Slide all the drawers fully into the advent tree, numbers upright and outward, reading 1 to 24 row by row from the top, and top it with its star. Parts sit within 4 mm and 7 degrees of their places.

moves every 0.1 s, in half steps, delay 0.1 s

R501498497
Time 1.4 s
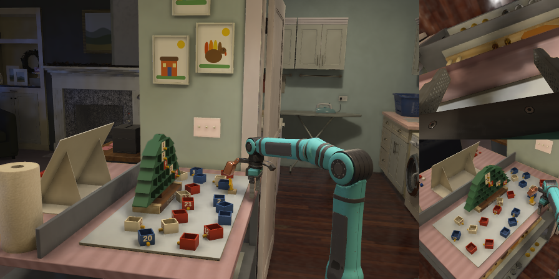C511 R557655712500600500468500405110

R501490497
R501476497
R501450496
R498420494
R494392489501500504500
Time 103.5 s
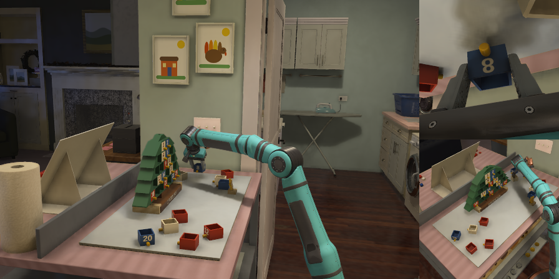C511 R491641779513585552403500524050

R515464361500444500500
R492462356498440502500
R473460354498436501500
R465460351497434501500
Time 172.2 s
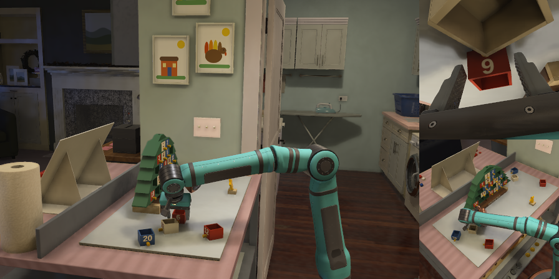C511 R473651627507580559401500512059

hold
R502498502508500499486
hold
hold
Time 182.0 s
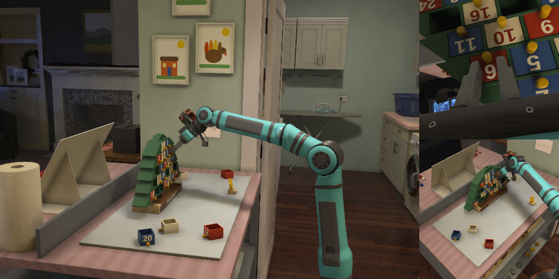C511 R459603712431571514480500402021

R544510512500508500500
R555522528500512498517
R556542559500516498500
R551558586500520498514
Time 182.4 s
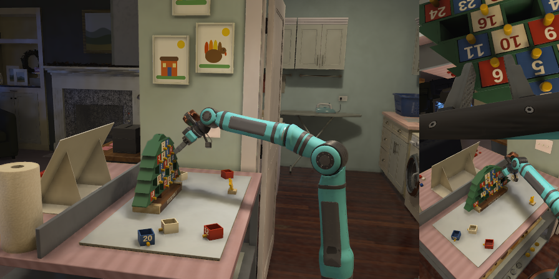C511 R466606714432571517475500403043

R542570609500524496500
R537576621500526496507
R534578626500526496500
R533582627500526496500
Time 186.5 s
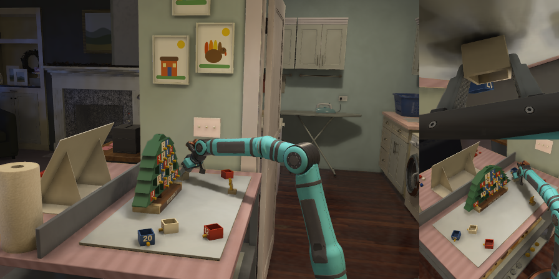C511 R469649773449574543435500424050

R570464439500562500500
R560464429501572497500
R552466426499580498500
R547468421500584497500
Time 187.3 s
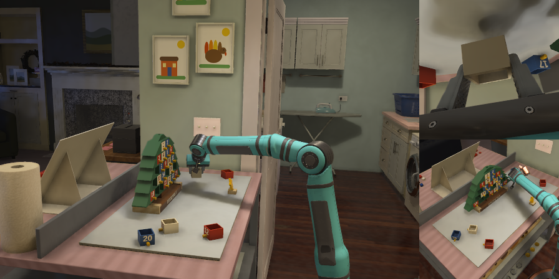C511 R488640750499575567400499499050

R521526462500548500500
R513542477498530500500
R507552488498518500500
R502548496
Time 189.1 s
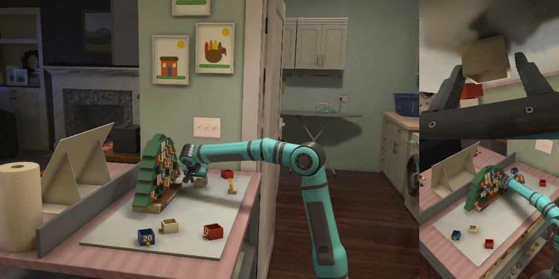C511 R491650744518575564404500527065

R504452502500440500500
R504460504502418500500
R505470507502404500500
R504482507502404501500
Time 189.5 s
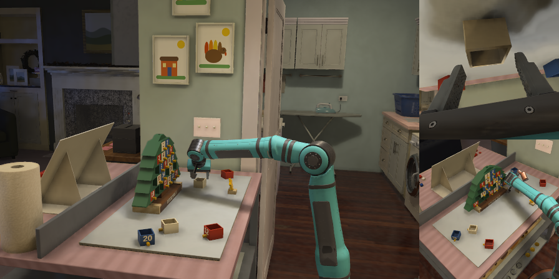C511 R491643745495575566400501492065

R503490508501410503500
R503496507501418503500
R504500508500424503500
R504498507501428501500
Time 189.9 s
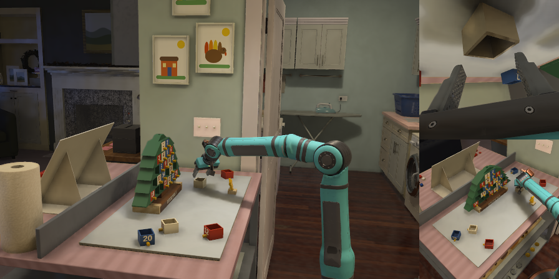C511 R492642746466575557414500449065

R503498508501430502500
R504498507501430502500
R504498507501428502500
R505498507501424502500
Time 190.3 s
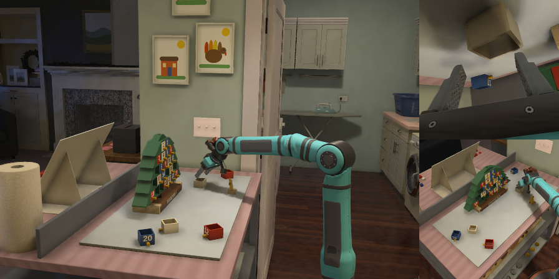C511 R492642748444575536446500416065

R502498508501416502500
R503496508500408502500
R502498510500400502500
R503498510500394502500
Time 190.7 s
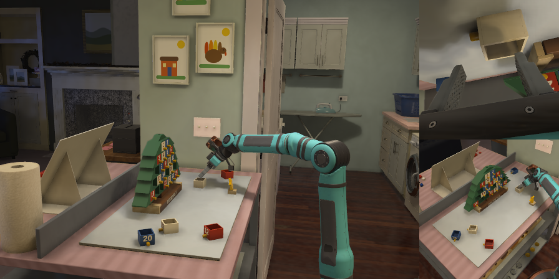C511 R493643749434574511484500401065

R504498509500390502500
R505500509497388501500
R506500509497388501500
R506500508497388500500
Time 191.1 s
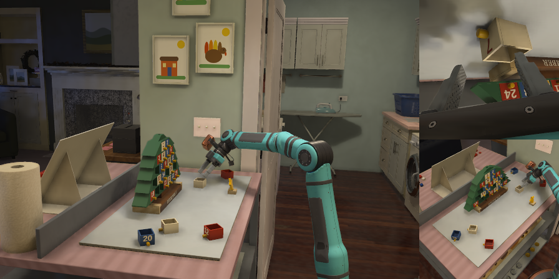C511 R493643752442574466551501414065

R505500509497398500500
R504500507497410499500
R504500505497430499500
R504498501499452498500
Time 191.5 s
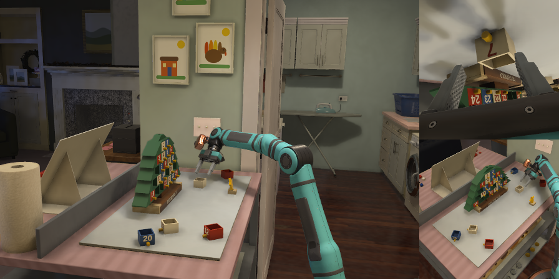C511 R494643754469573439589501455065

R504498499500472498500
hold
hold
hold
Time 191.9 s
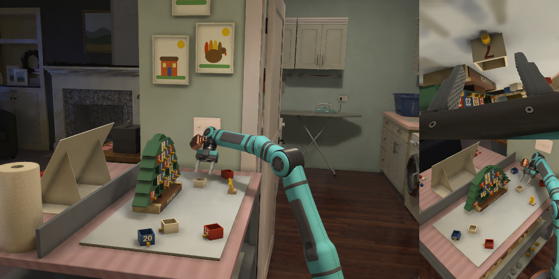C511 R494643754480573435596500471065

hold
R500504490
R497512484
R495526474
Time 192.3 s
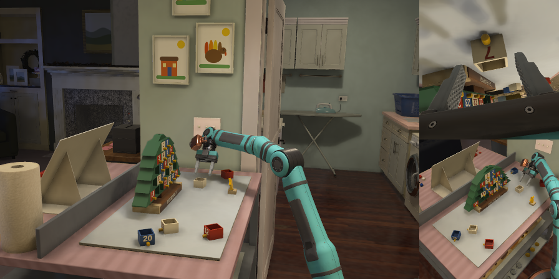C511 R494644753480573435596500471065

R491534468500500500494
R493534468
R493526474
R497514484
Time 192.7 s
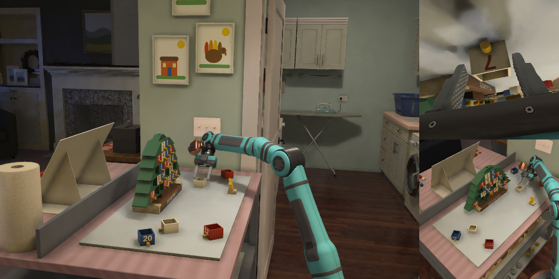C511 R492650749481573434596499471059

hold
hold
hold
R502496498500500500486
hold
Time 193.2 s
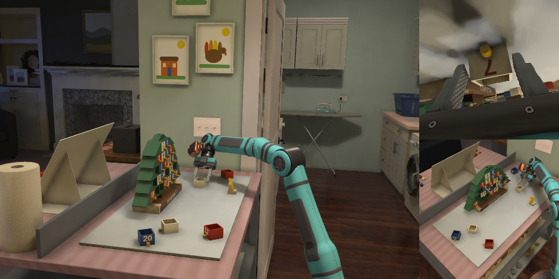C511 R492651748481573434596500471059

hold
hold
R502496498502500500493
R502496498502500500504
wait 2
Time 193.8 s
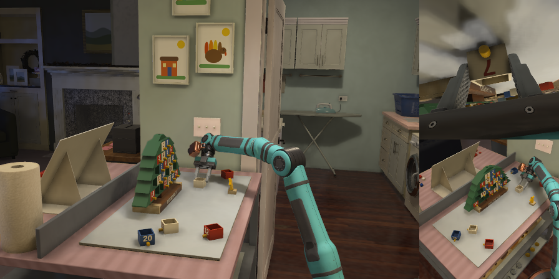C511 R492651748481573435596500471050

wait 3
R500486494500506500500
R498472488500512500500
R495454468500524502500
R489442447500534502500
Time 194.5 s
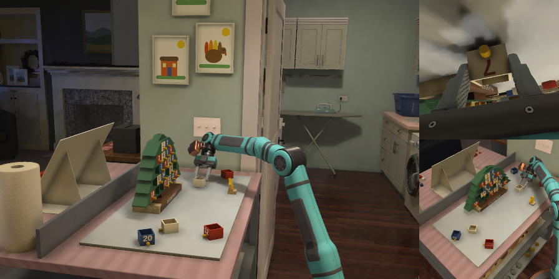C511 R492648747478573436595499467050

R480438415500548502500
R469436389500556500500
R463440369500562500500
R463444359500564500500
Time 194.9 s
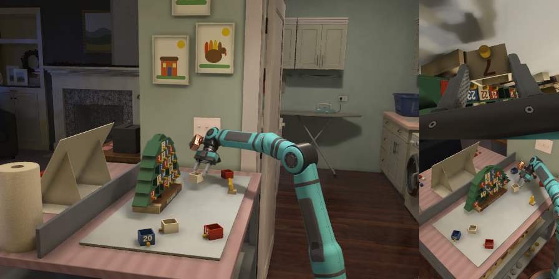C511 R487638731460573445580499440050

R461448356501566502500
R463450357501566502500
R463450360501564502500
R462452362501562502500
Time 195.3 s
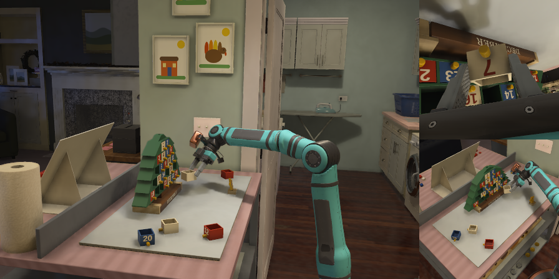C511 R481630707442573464552499415050

R465452365501560501500
R464454368502560501500
R467454369502558501500
R466454372502558501500
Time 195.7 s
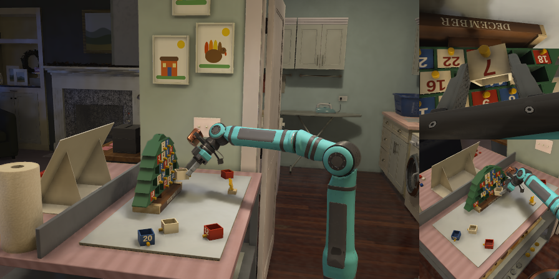C511 R475623688434574483524500403050

R463454375501556503500
R464456383499552502500
R464464402499544502500
R466470426500534502500
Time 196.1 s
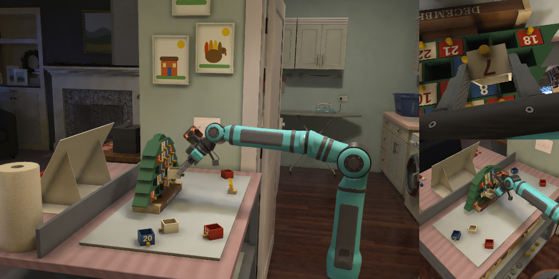C511 R469617668432573506492501400050

R472482456500522502500
R478488478498512502500
hold
R496496498
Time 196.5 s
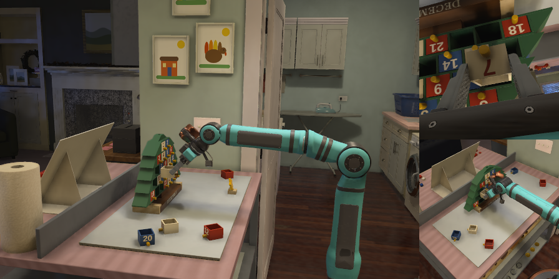C511 R464614660433573514479500402050

R502498500500500500500
hold
R502498500
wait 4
R502498502
hold
hold
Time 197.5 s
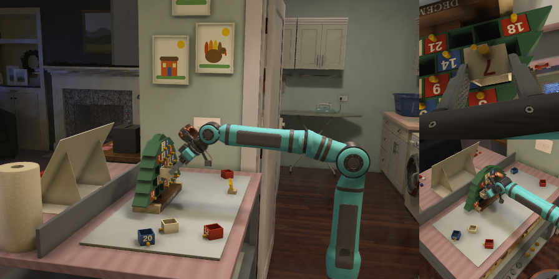C511 R464614660433573514479500402050

hold
hold
R494498502
R484498503
R476498505
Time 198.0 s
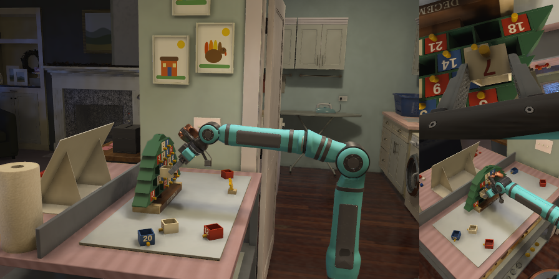C511 R463614661433573514479500402050

R476498505
R478496503
R480496503
R472498505
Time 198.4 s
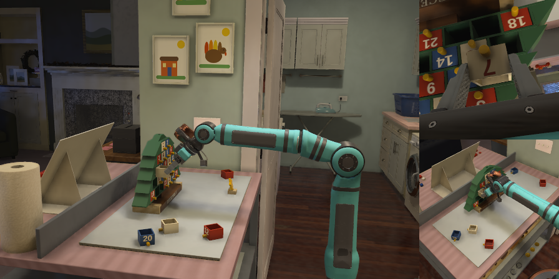C511 R459614661433573514479500402050

R464498508
R462498508
R466496508
R480498505
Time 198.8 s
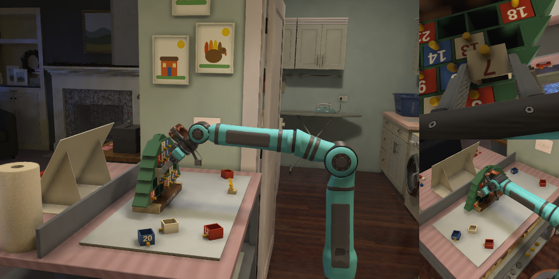C511 R453614663433573514479500402050

hold
hold
hold
hold
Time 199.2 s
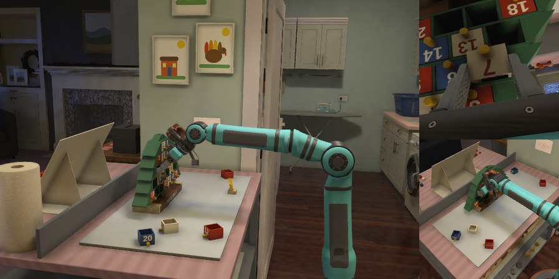C511 R451614663433573514479500402050

R502498500500500500510
R504498498500500500508
R518498495
R534500492
R538500492502500502500
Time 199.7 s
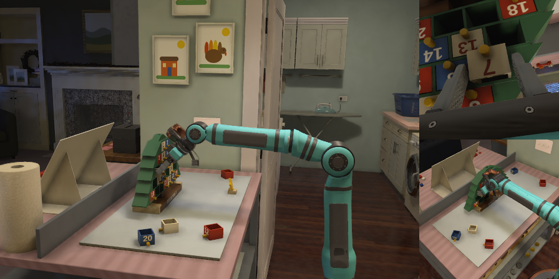C511 R452614663433573514479500402058

R530498493
R516500497502500504500
R506498498500500504463
R502498500
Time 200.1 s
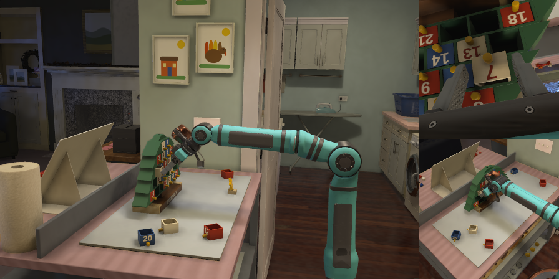C511 R456614662432572515479501402058

R496498502
R484498503
R474498505
R470498507
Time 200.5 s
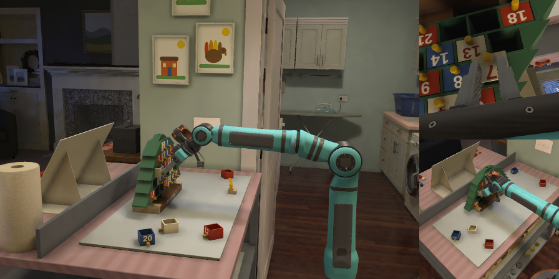C511 R455614662431571514479500402021

R472498507
R480498505
R488498504
R494496502
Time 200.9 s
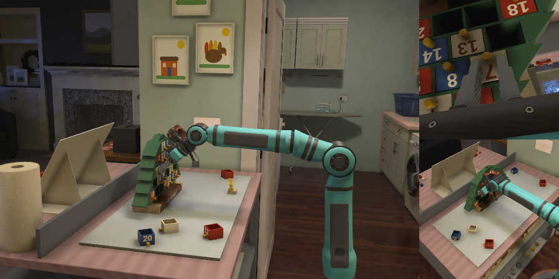C511 R450615663432572514479500402021

hold
hold
hold
hold
R514498495500508500500
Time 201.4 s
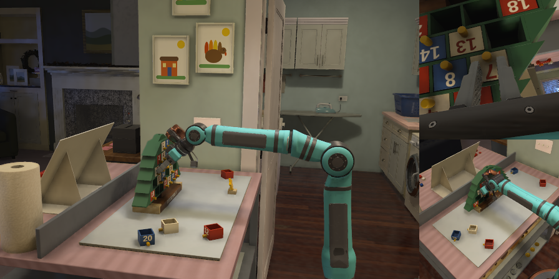C511 R449614663432571515479500402021

R526500491498518496505
R541504477496536490500
R548508464494552484510
R542518448491572480500
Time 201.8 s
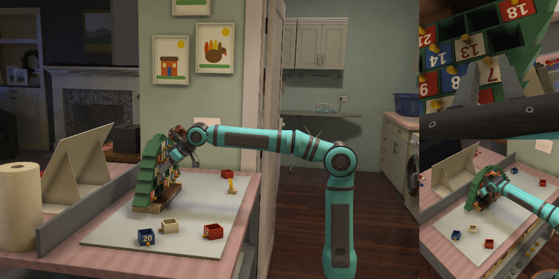C511 R453615661436574522468499405035

R535524438488584479510
R524530428483594477500
R517534423478600478511
R513536419476602480500
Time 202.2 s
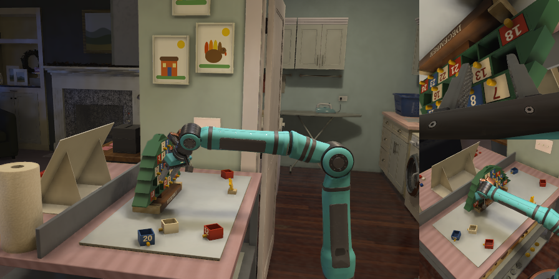C511 R459620649465584542423499436057

R510538418473604484506
R512536416470604488500
R511538416469604492500
R512538417467602498500
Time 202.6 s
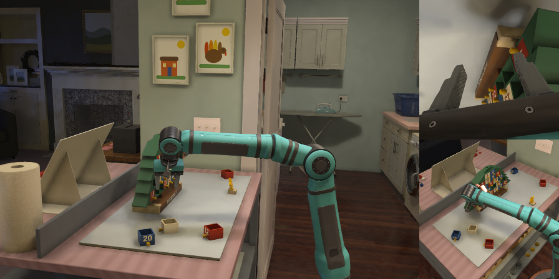C511 R460626637492591541401499484063

R511538418467602501500
R512538417468602507500
R512536417468604512503
R512538416471602517500
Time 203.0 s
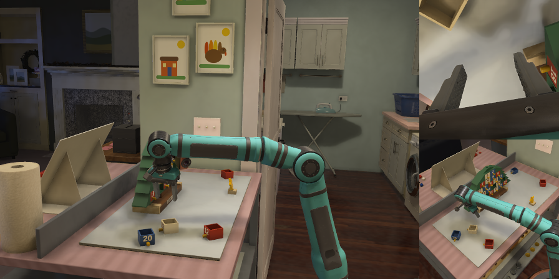C511 R462632624509597523409499542063

R512536419474600519500
R510538427478590521500
R509536437483578519500
R506532454487558516500
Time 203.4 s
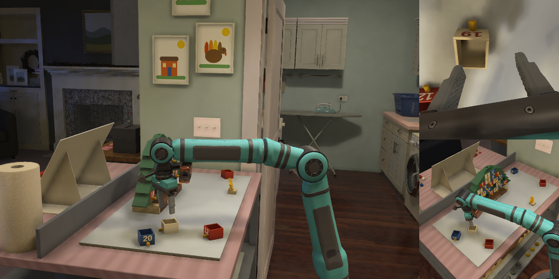C511 R463639611506600506445498584066

R505524470492538510500
R502516484495520505500
hold
hold
